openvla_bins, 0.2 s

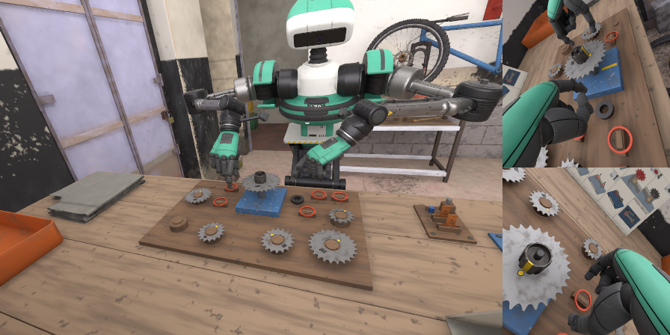R -56 31 697, 3 91 42, -19 42 -89, 36, tips 15 12 124, 15 82 125, 6 44 75, -10 41 66, -21 39 60. L 186 38 653, 2 89 45, 100 -5 6, 0, tips 33 -78 94, 29 -112 120, 6 -40 64, -10 -38 59, -22 -37 54. Base. Camera 421, -10 -90 -43

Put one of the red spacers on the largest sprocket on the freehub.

128 128 128 128 128 128 95 128 128 128 128 128 128 128 128 128 128 128 128 128 128 128 128 128 128 128 128 128 0 128 128 128 127 130 129 128 128 128 128 128 128 128 128 128 128 128 128
